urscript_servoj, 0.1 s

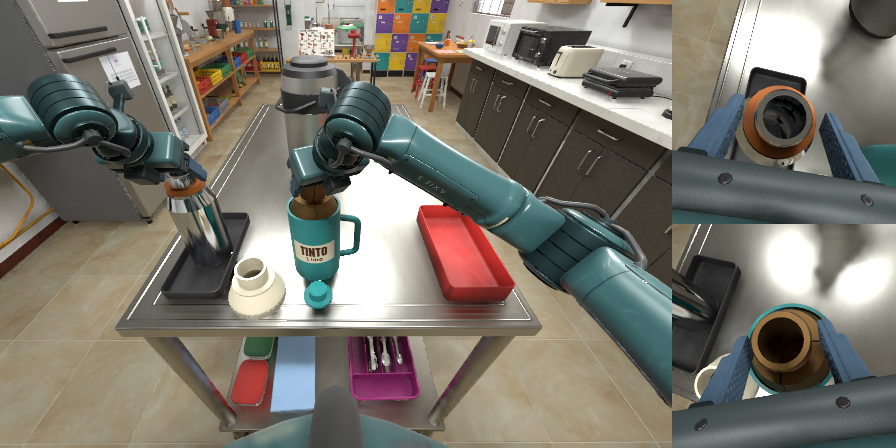R joints 74 13 -61 99 -133 87 43, 540 42 1115, 57 32 -76, 48 -88 -1, 60. L joints 106 62 -98 108 -112 65 52, 567 294 1123, 65 0 -76, 0 -100 1, 70. Torso joints 445. Base. Head 0 40. Camera 114 0 1382, 76 0 -65, 0 -100 0
servoj([1.2849, 0.2350, -1.0587, 1.7197, -2.3138, 1.5269, 0.7499]) # right
rq_move(117) # right
servoj([1.8435, 1.0852, -1.7127, 1.8834, -1.9535, 1.1402, 0.9067]) # left
rq_move(94) # left
set_torso([0.445])
set_base([0.000, 0.000, 0.0000])
set_head([0.0001, 0.7013])

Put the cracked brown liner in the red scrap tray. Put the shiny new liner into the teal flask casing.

rq_move(161) # right
rq_move(159) # left
set_head([-0.0013, 0.6985])
